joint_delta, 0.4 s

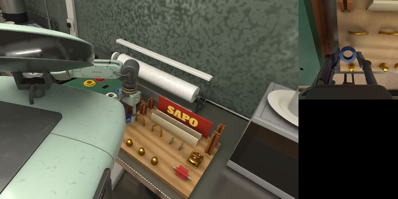R joints -50 110 65 128 -121 -95 -56, 531 -119 86, 0 -1 -100, -47 -88 1, 47. Torso joints 616. Base. Camera -147 -266 704, 80 7 -59, 16 -98 11

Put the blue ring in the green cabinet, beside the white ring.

R500506495354513423624491
